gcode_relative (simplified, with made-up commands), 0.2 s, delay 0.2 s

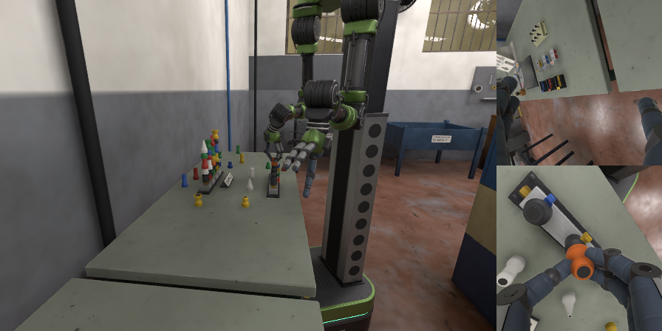R 275 -80 125, -9 12 -99, -55 82 14, 11, tips 0 -14 144, 12 15 146, -12 14 146. L 405 523 242, 52 49 -70, -51 -47 -72, 126, tips 0 75 145, 12 -74 147, -12 -74 147. Base. Camera 658 1074 462, -20 -93 -29, -98 21 0

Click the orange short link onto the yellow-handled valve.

T1 G91 G1 X-0.8 Y-0.4 Z-9.4 A0.0 B0.0 C0.0 S0.2
T2 G91 G1 X-0.8 Y0.1 Z0.3
